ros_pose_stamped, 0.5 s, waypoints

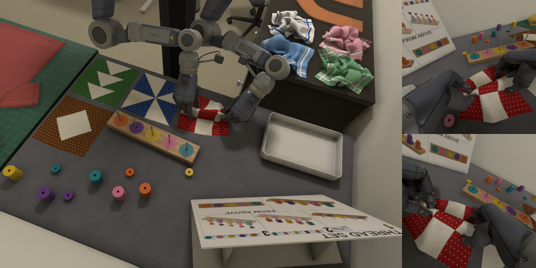R 425 83 15, 9 25 -96, 94 -34 0, 20, tips 15 24 125, 15 75 126, 6 43 74, -10 40 66, -21 40 59. L 456 188 31, -16 -44 -88, -94 33 0, 0, tips 16 -39 123, 17 -53 124, 7 -45 63, -10 -43 56, -22 -42 51. Base. Camera 932 43 740, -49 8 -87, 0 100 9
right_pose: {position: {x: 0.4251, y: 0.0834, z: 0.0153}, orientation: {x: -0.812, y: -0.567, z: -0.109, w: 0.078}}
right_gripper: {position: 0.0199}
right_thumb: {thumb_x: 0.0150, thumb_y: 0.0240, thumb_z: 0.1247}
right_index: {index_x: 0.0146, index_y: 0.0746, index_z: 0.1260}
right_middle: {middle_x: 0.0061, middle_y: 0.0433, middle_z: 0.0742}
right_ring: {ring_x: -0.0096, ring_y: 0.0400, ring_z: 0.0658}
right_little: {little_x: -0.0214, little_y: 0.0395, little_z: 0.0594}
left_pose: {position: {x: 0.4561, y: 0.1876, z: 0.0307}, orientation: {x: 0.560, y: -0.793, z: 0.138, w: 0.197}}
left_gripper: {position: 0.0000}
left_thumb: {thumb_x: 0.0158, thumb_y: -0.0394, thumb_z: 0.1233}
left_index: {index_x: 0.0169, index_y: -0.0532, index_z: 0.1241}
left_middle: {middle_x: 0.0066, middle_y: -0.0448, middle_z: 0.0627}
left_ring: {ring_x: -0.0097, ring_y: -0.0425, ring_z: 0.0561}
left_little: {little_x: -0.0220, little_y: -0.0419, little_z: 0.0510}
base: {forward: 0.0000, left: 0.0000, turn_left: 0.000}

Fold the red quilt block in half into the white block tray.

right_pose: {position: {x: 0.4237, y: 0.0840, z: 0.0132}, orientation: {x: -0.812, y: -0.568, z: -0.105, w: 0.080}}
right_gripper: {position: 0.0084}
right_thumb: {thumb_x: 0.0152, thumb_y: 0.0319, thumb_z: 0.1245}
right_index: {index_x: 0.0156, index_y: 0.0656, index_z: 0.1257}
right_middle: {middle_x: 0.0060, middle_y: 0.0435, middle_z: 0.0739}
right_ring: {ring_x: -0.0096, ring_y: 0.0400, ring_z: 0.0654}
right_little: {little_x: -0.0213, little_y: 0.0396, little_z: 0.0595}
left_pose: {position: {x: 0.4564, y: 0.1876, z: 0.0303}, orientation: {x: 0.559, y: -0.795, z: 0.135, w: 0.193}}
left_thumb: {thumb_x: 0.0188, thumb_y: -0.0678, thumb_z: 0.1091}
left_index: {index_x: 0.0217, index_y: -0.0270, index_z: 0.1098}
left_middle: {middle_x: 0.0065, middle_y: -0.0448, middle_z: 0.0631}
left_ring: {ring_x: -0.0098, ring_y: -0.0427, ring_z: 0.0560}
left_little: {little_x: -0.0217, little_y: -0.0419, little_z: 0.0509}
base: {forward: -0.0005, left: 0.0002, turn_left: 0.000}
